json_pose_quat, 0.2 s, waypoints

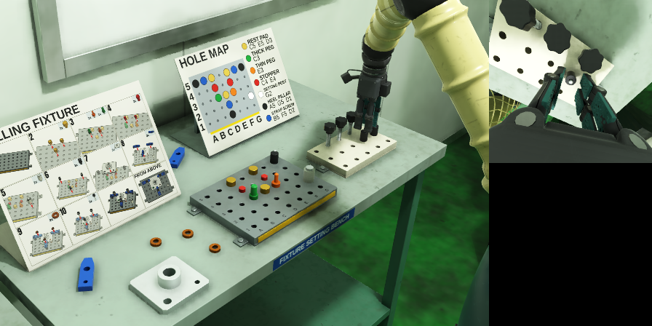R 510 -721 85, 1 0 -100, -15 -99 0, 30. Camera 290 883 913, 29 -80 -53, -93 -36 3
{"arm": {"position": [0.510, -0.721, 0.085], "rotation": [0.002, 0.997, -0.078, 0.004], "gripper": 0.030}}

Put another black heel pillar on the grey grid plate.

{"arm": {"position": [0.510, -0.722, 0.072]}}
